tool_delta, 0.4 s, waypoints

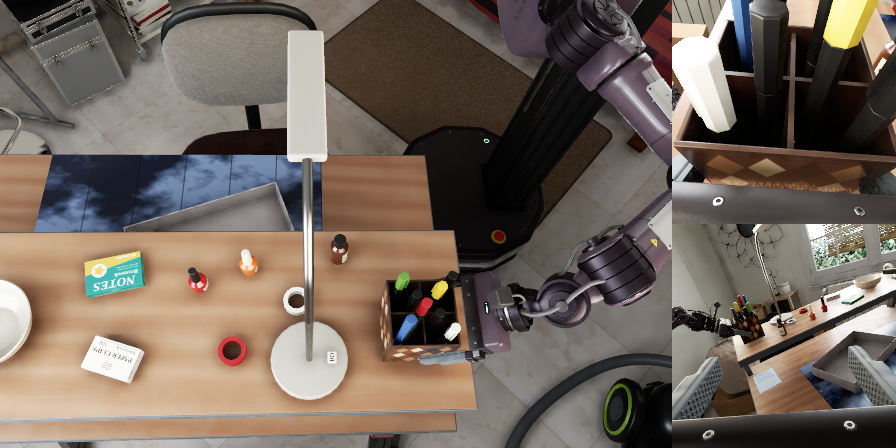R 154 628 909, -29 7 -95, -93 23 30, 110. L 175 805 217, -82 58 -2, -2 0 100, 100. Camera 1800, 4 90 43, 100 -4 0

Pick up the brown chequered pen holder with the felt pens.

R500500500500500500500 L503500497500500500490
